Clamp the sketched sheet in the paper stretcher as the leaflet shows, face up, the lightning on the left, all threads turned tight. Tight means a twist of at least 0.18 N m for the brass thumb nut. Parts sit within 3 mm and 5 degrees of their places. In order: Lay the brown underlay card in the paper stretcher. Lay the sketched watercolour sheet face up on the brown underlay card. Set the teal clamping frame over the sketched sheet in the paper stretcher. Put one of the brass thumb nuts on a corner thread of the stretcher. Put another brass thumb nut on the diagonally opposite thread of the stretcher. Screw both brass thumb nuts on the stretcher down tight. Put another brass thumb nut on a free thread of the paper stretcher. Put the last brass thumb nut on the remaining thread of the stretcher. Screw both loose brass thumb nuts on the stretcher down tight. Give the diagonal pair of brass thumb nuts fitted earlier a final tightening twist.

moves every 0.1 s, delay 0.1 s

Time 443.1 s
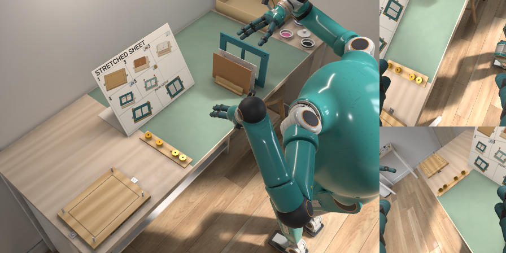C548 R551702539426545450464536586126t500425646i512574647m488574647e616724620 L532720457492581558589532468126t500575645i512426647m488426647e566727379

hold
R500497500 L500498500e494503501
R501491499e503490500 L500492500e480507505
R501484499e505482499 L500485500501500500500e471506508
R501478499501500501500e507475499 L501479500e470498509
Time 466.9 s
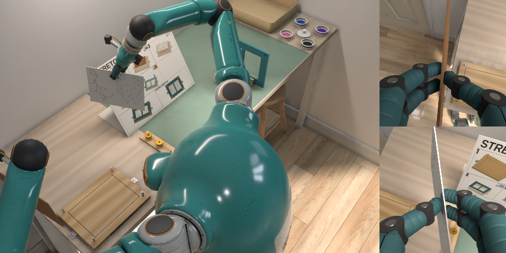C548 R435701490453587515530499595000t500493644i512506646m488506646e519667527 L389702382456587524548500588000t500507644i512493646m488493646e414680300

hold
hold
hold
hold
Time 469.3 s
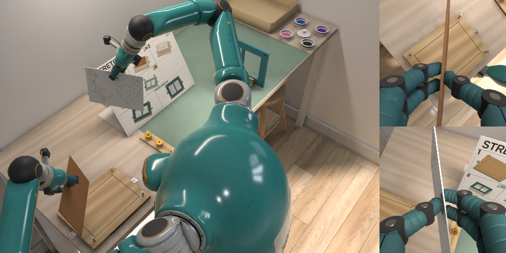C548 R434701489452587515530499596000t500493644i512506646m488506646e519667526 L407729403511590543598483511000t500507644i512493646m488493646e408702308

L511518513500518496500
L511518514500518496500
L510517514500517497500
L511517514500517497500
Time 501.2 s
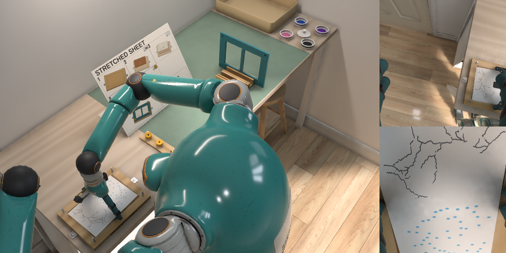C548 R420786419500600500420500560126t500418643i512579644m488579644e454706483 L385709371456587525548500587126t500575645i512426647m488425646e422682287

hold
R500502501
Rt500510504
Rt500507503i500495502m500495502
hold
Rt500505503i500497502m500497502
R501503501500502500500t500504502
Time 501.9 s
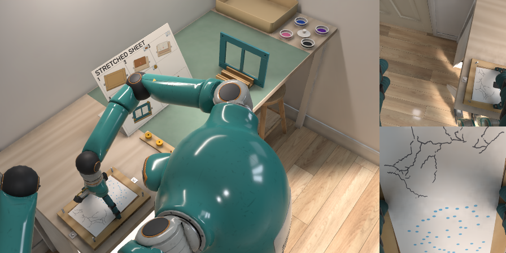C548 R420786419500600500420500560126t500423644i512575645m488575645e454706482 L385709371456587525548500587126t500575645i512426647m488425646e422682287

R501503502500505500500t500505502
R501503503t500506503i500496502m500495502
R501503502t500505502i500497501m500496501
Rt500504502m500497501
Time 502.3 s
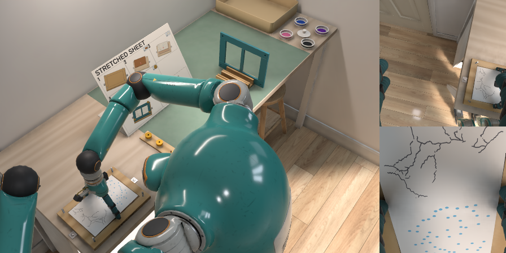C548 R420786420500600500422500563126t500423645i512576646m488576646e455706483 L385709371456587525548500587126t500575645i512426647m488425646e422682287

Rt500504501i500498500
R501503501501501500500m500498501
R501503501501503500500t500505502m500497501
R501503501500503500500t500508503i500496502m500495502
R501503501500503500500
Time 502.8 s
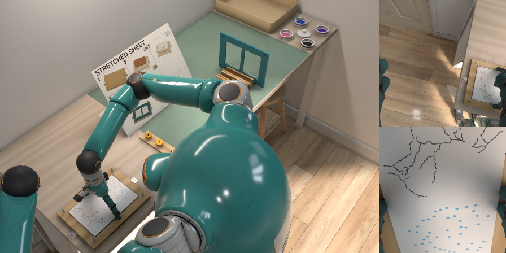C548 R420786420500600500423500564126t500422644i512576645m488576646e455706483 L385709371456587525548500587126t500575645i512426647m488425646e422682287

R501503501i500495502
Rt500507503
hold
R500500500500500500500m500494502
hold
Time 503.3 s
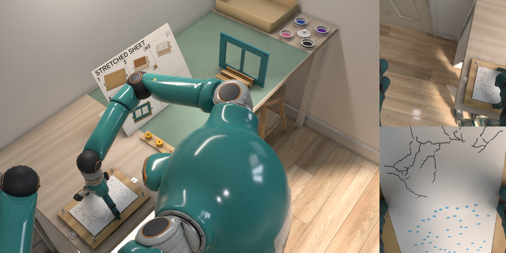C548 R420786420500600500424500565126t500423644i512575646m488576646e455706483 L385709371456587525548500587126t500575645i512426647m488425646e422682287

hold
Rm500495502
R500500500500500500500
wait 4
Rt500504501i500498501m500498501
Rt500501500i500499500m500499500
Rt500498499i500501500m500501500
Rt500497499i500503499m500503499
Rt500496498i500504498m500504498
Rt500495497i500506497m500506497
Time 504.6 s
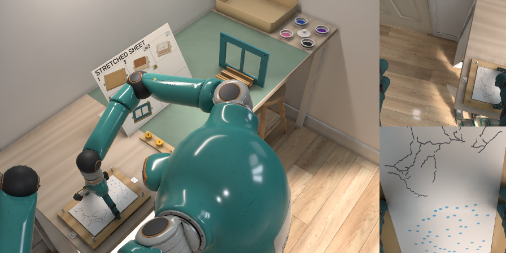C548 R420786420500600500424500565126t500422644i512576645m488577645e455706484 L385709371456587525548500587126t500575645i512426647m488425646e422682287

Ri500504497m500504497
Rt500498498
Rt500500499
Rt500501500
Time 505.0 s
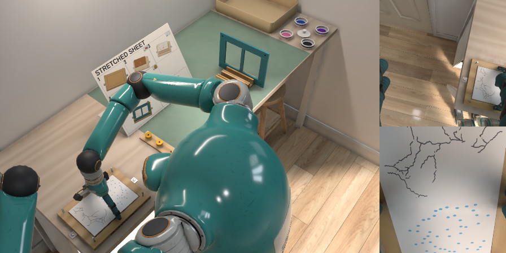C548 R420786420500600500424500565126t500417641i512581643m488581643e455706484 L385709371456587525548500587126t500575645i512426647m488425646e422682287

R500496500
R501488500501501500500t500500501m500500501
R501480501i500500501
R500476500
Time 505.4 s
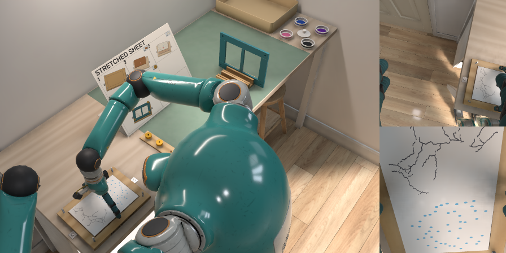C548 R420782420500600500425499566126t500418641i512581642m488582642e455705484 L385709371456587525548500587126t500575645i512426647m488425646e422682287

R500479500m500499500
Ri500499500
R500498500
hold
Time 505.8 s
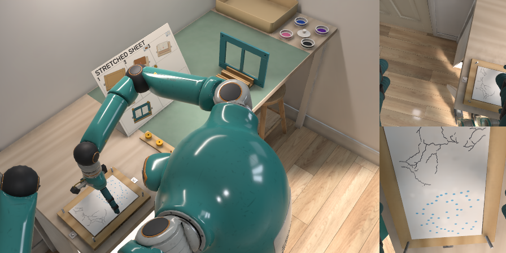C548 R420775420500600501425499566126t500418642i512581643m488581643e455700485 L385709371456587525548500587126t500575645i512426647m488425646e422682287

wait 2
Rt500502501i500499501m500498501
Rt500504502i500496502m500496502
Rt500506503i500494503m500494503
Rt500505503i500494503m500494503
hold
Rt500502501
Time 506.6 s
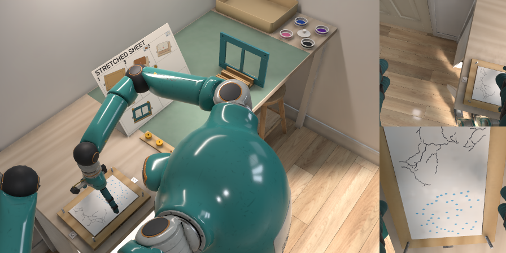C548 R420775420500600501425499566126t500423644i512576645m488576645e454700485 L385709371456587525548500587126t500575645i512426647m488425646e422682287

hold
hold
R502489508499504502500
R504480518498508504500
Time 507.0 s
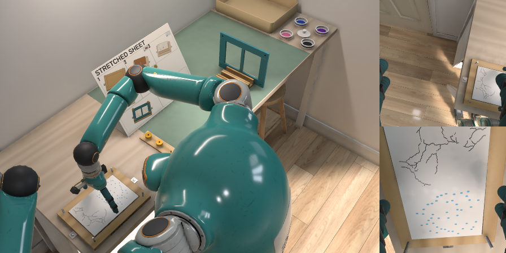C548 R420775420500600500425499566126t500425645i512574646m488574646e454700485 L385709371456587525548500587126t500575645i512426647m488425646e422682287

R506480526498511505500
R507485529498513506500
R507489531498515507500
R507490532498516507500
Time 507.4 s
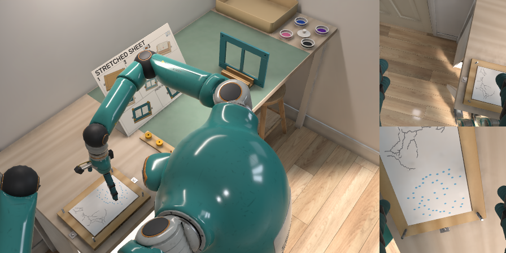C548 R422768430492600498436496577126t500425645i512574646m488574646e461695496 L385709371456587525548499587126t500575645i512426647m488425646e422682287

R508491534498516507500
R508491534498515507500
R508491533498515507500
R508491533498516507500
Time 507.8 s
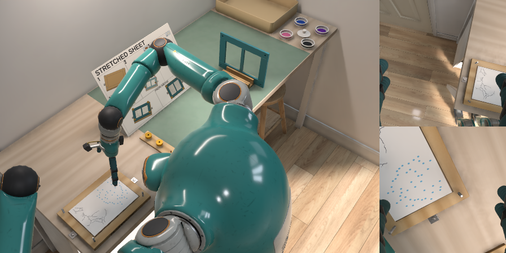C548 R425763446479598498459493591126t500425645i512574646m488574646e473692510 L385709371456587525548499587126t500575645i512426647m488425646e422682287

R507491533498516507500
R507491534498516507500
R508491533498515507500
R508491533498515507500
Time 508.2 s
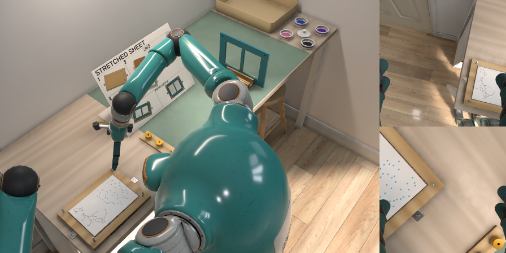C548 R428759461469595501483493598126t500425645i512574646m488574646e486690520 L385709371456587525548499587126t500575645i512426647m488425646e422682287

R507491533498516507500
R507491533498516507500
R507491532499515508500e532490510
R508491533499515508500
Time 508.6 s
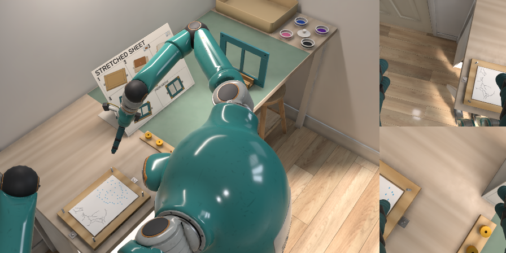C548 R431755475460591507507496600126t500425645i512574646m488574646e501688526 L385709371456587525548499587126t500575645i512426647m488425646e422682287

R508491532498515507500
R507491530498515507500
R504495519499509504500
R501498507
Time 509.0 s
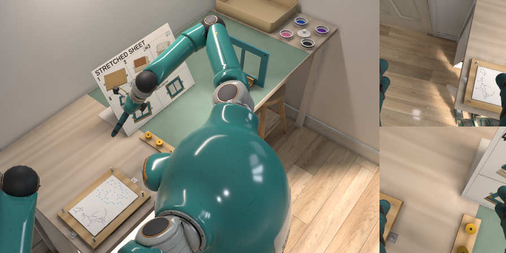C548 R434751488452587514528500596126t500425645i512574646m488574646e515684529 L385709371456587525548500587126t500575645i512426647m488425646e422682287

hold
R499500499500500500500
hold
R500500500
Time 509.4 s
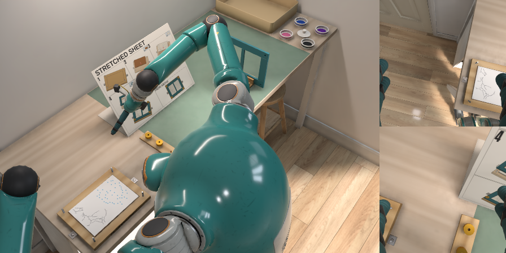C548 R434751489452587514529500596126t500425645i512574646m488574646e516684530 L385709371456587525548500587126t500575645i512426647m488425646e422682287

B499498501
B497496502
B495493503
B492489504
B490486506
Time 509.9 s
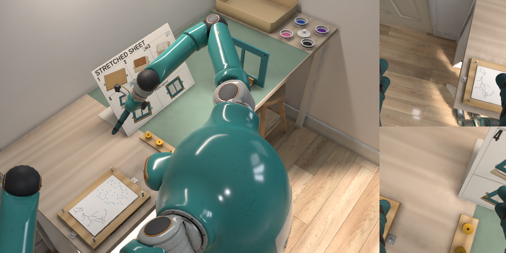C548 R435751489452587514529500596126t500425645i512574646m488574646e517684531 L386709371456587524548499588126t500575645i512426647m488425646e424682288

B488483507
B486480508
B484477509
B483475510
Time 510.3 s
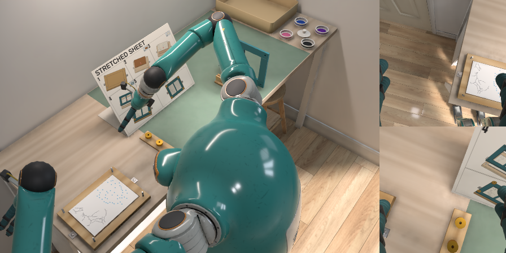C548 R440751493452587513527500596126t500425645i512574646m488574646e522684536 L394709374456587524546499589126t500575645i512426647m488425646e433682291

B481473512
B480471513
B478469513
B477467513
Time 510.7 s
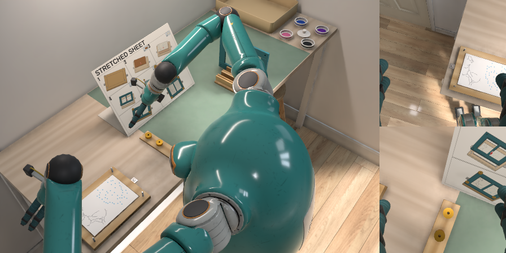C548 R448751497452587511524500597126t500425645i512574646m488574646e529684544 L405709377455587522544499590126t500575645i512426647m488425646e449682296

B475464514
B475463515
B474462516
B474462516
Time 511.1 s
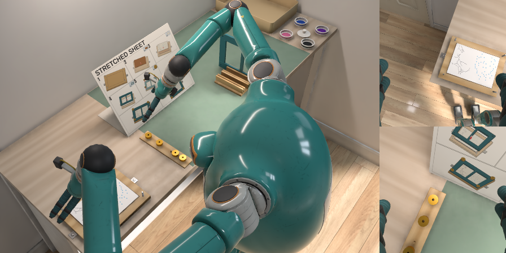C548 R460751505451587509519500598126t500425645i512574646m488574646e538684554 L423709383454587520539499592126t500575645i512426647m488425646e469682304

B473461516
B472460517
B472459517
B473460516
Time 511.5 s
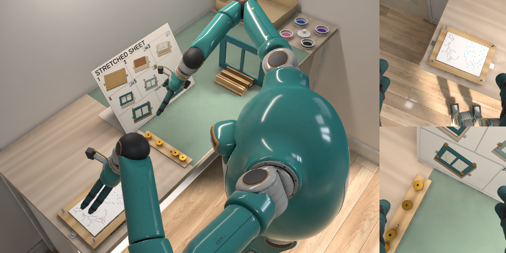C548 R472751514451587507514500599126t500425645i512574646m488574646e547684567 L441709390453587518535499594126t500575645i512426647m488425646e490682313

B473460516
B473461516
B473462516
B474463516
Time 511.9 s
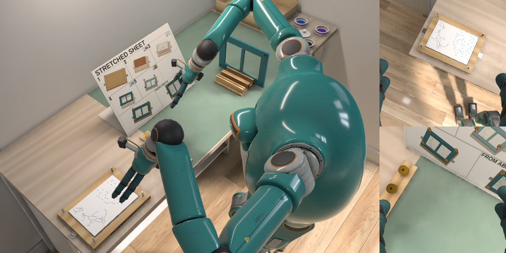C548 R483751524451587504509500600126t500425645i512574646m488574646e556684580 L459709399452587515530499595126t500575645i512426647m488425646e512682324

B476464515
B477466514
B478468513
B478470513
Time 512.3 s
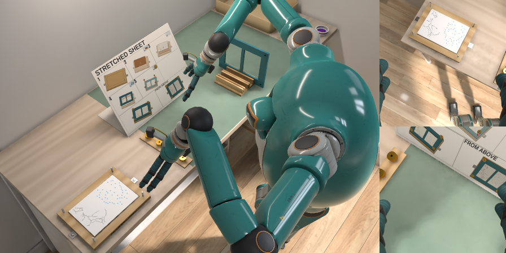C548 R493751533450587502505500600126t500425645i512574646m488574646e563684592 L475709407452587513526500597126t500575645i512426647m488425646e531682334

B480471512
B482474511
B484477510
B485479509
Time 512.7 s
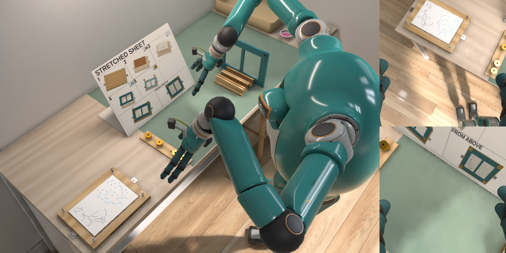C548 R501751540450587500501500600126t500425645i512574646m488574646e569684602 L487709414451586511522500598126t500575645i512426647m488425646e546682343

B487482507
B490485506
B492488505
B494491504
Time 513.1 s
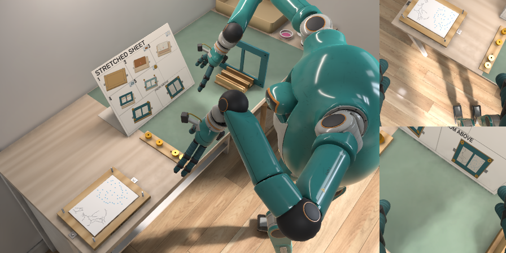C548 R506751545450587499499500600126t500425645i512574646m488574646e572684609 L495709418451586510520500598126t500575645i512426647m488425646e555682349

B496495502
B498498501
hold
hold
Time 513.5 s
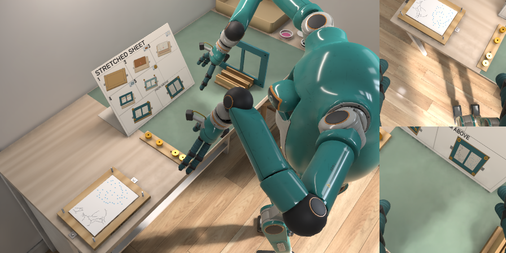C548 R508751547450587499498500600126t500425645i512574646m488574646e573684611 L497709420451587510519500598126t500575645i512426647m488425646e558682352

hold
hold
hold
hold
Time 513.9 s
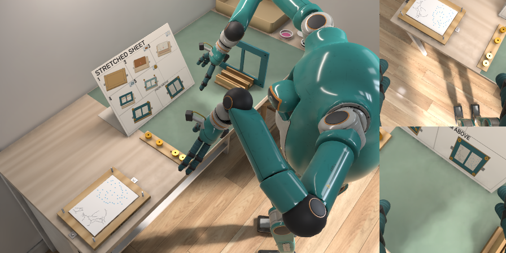C548 R507751547450587499498500600126t500425645i512574646m488574646e573684611 L497709420451587510519500598126t500575645i512426647m488425646e558682351

R504491505497496505500t500502500i500497500m500496500
R508482510495491511500t500511500i500488500m500488500
R511478512494489514500t500512500i500487500m500487500
R511479511494489514500t500511500i500488500m500488500
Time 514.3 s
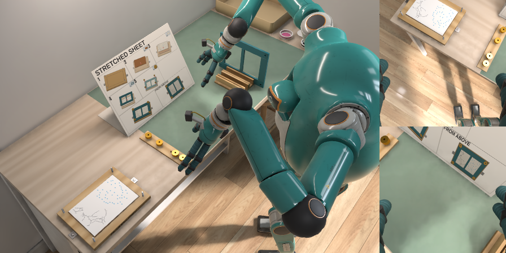C548 R509747549444583492492504600123t500429646i512569647m488569647e582681614 L497709420451587510519499598126t500575645i512426647m488425646e558682351

R510479511494489513500t500508500i500488500m500488500
R510479511494489513500t500506500i500488500m500488500
R511480512494490513500t500506500i500488500m500488500
R514482515494491512500t500506499i500488500m500488500
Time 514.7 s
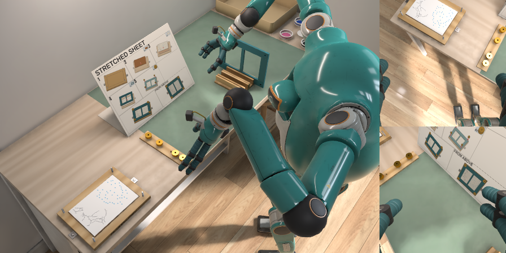C548 R513737553432569475474509596095t500441646i512553647m488553647e604673617 L497709420451587510519499598126t500575645i512426647m488425646e558682351

R518485519495492510500t500507499i500488500m500488500
R521489523496493508500t500508500i500488500m500488500
R525494528497494506500t500509500i500488500m500488500
R529497532498496505500t500510500i500488500m500488500
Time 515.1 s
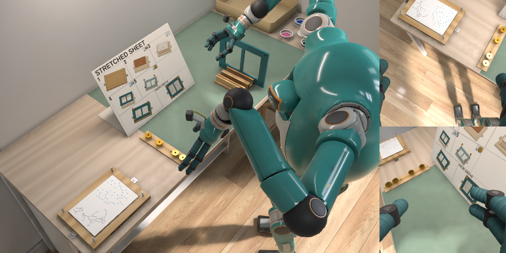C548 R520731561426556462462512592073t500449645i512539647m488539646e622662612 L497709420451587510519499598126t500575645i512426647m488425646e558682351

R533498534498497503500t500510500i500489500m500489500e524471476
R534499535498497502500t500510500i500495500m500495500e520477478
R534501536499498502500t500512500i500496500m500496500e514482481
R534502536499498502500t500512500e509486485
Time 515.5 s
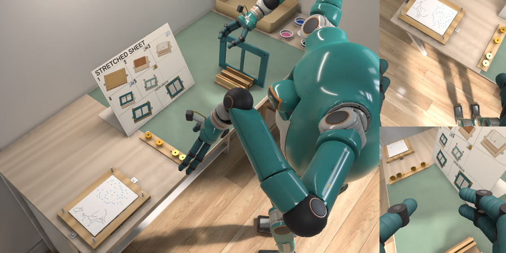C548 R534729575425550457456512589049t500461646i512527647m488527647e634650602 L497709420451587510519500598126t500575645i512426647m488425646e558682352

R534500536499498503500t500502500i500497500m500497500
R533502535499497503500t500507498i500492498m500492498
R530506532498496504500t500502500i500499500m500499500
R526511528497495505500t500510498i500495499m500495499
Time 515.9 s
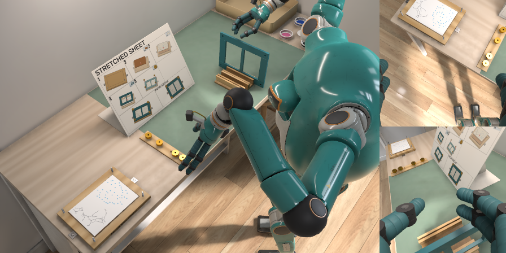C548 R549730591425547454453512588037t500470645i512524646m488523646e637646597 L497709420451587510519500598126t500575645i512426647m488425646e558682351

R521517524496493507500t500501501i500504501m500504501e484516519
R517522519496492509500t500500501
R512527515495491511500t500498501
R509530512494490513500
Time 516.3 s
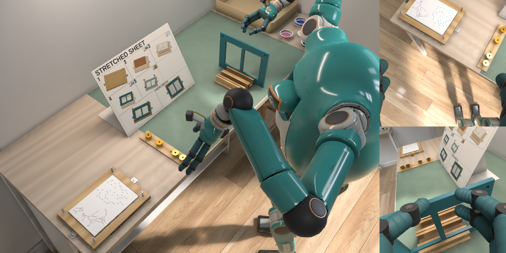C548 R558735600425538446446512583030t500475645i512522646m488522646e631652605 L497709420451587510519499598126t500575645i512426647m488425646e558682352

R508533510494489513500
R507533510494490513500
R506533509494490512500
R505534507495490512500
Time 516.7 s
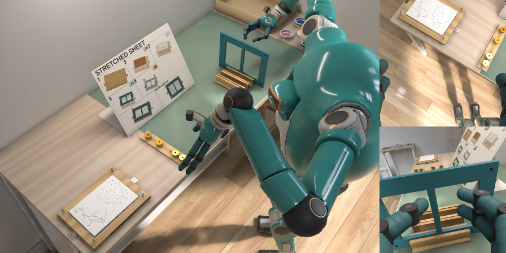C548 R563749606430516431431507572034t500474645i512525647m488525647e617672617 L497709420451587510519500598126t500575645i512426647m488425646e558682351

R502536502496492510500
R499536498497495507500
R498523498498498504500
hold
